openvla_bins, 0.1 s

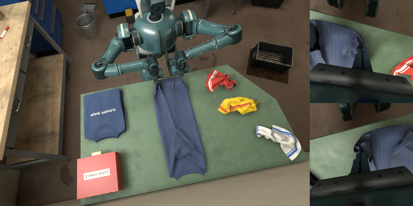R 7 -145 1123, 10 44 89, 98 -20 -1, 3. L 176 -180 1122, 10 43 90, 98 -21 -1, 4. Base. Camera 1843, -8 -38 -92

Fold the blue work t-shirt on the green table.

128 132 117 124 129 128 14 129 132 117 124 129 128 15 128 128 128
